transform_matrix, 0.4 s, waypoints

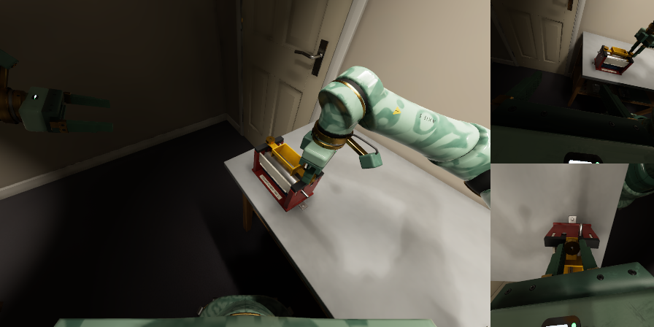R 431 -169 140, -1 0 -100, -74 67 0, 27. L 538 354 250, 47 -77 -44, -86 -52 0, 110. Base. Head 0 50. Camera 178 1 486, 64 0 -77, 0 -100 0
right matrix: -0.674 -0.739 -0.009 0.431 -0.739 0.674 -0.004 -0.169 0.009 0.004 -1.000 0.140; gripper: 0.027
left matrix: 0.226 -0.856 0.465 0.538 -0.374 -0.517 -0.770 0.354 0.900 0.000 -0.437 0.250; gripper: 0.110
base: 0.000 0.000 0.000
head: 0.001 0.872

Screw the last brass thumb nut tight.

right matrix: -0.669 -0.743 -0.009 0.430 -0.743 0.669 -0.005 -0.170 0.010 0.003 -1.000 0.141; gripper: 0.038
left matrix: 0.226 -0.856 0.465 0.538 -0.374 -0.517 -0.770 0.353 0.899 0.000 -0.437 0.250
head: 0.001 0.871
